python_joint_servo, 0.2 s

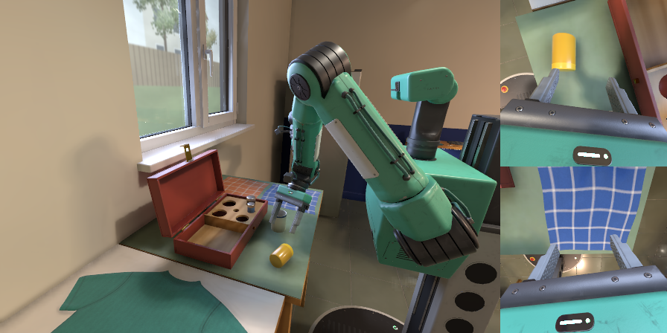R joints 141 61 -123 123 -64 89 -134, 441 -301 185, 0 0 -100, 15 -99 0, 80. L joints 141 1 -129 125 -65 70 -23, 410 92 91, 21 48 -85, 89 -46 -4, 74. Torso joints 459. Base. Camera 290 775 516, 31 -90 -31, -94 -33 2
right.servo_j([2.453, 1.065, -2.147, 2.150, -1.124, 1.552, -2.333])
right.gripper.move(0.080)
left.servo_j([2.464, 0.017, -2.249, 2.186, -1.138, 1.214, -0.396])
left.gripper.move(0.074)
torso.move(0.459)
base.move(0.000, 0.000, 0.000)

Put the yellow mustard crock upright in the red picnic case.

left.servo_j([2.466, -0.042, -2.277, 2.244, -1.125, 1.189, -0.216])
left.gripper.move(0.076)
